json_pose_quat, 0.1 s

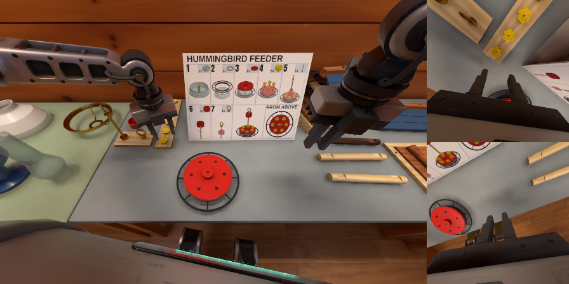R 345 -180 197, -1 0 -100, -1 -100 0, 19. L 398 226 95, 0 0 -100, 57 -82 0, 44. Base. Head 10 52. Camera 114 13 446, 61 10 -78, 17 -99 0
{"right": {"position": [0.345, -0.180, 0.197], "rotation": [0.000, -1.000, 0.003, 0.003], "gripper": 0.019}, "left": {"position": [0.398, 0.226, 0.095], "rotation": [0.002, 0.955, 0.298, -0.002], "gripper": 0.044}, "base": [0.000, 0.000, 0.000], "head": [0.168, 0.901]}

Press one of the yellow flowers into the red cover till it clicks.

{"right": {"position": [0.345, -0.179, 0.197]}, "left": {"position": [0.416, 0.255, 0.073], "rotation": [-0.002, 0.941, 0.339, 0.003]}, "head": [0.167, 0.899]}
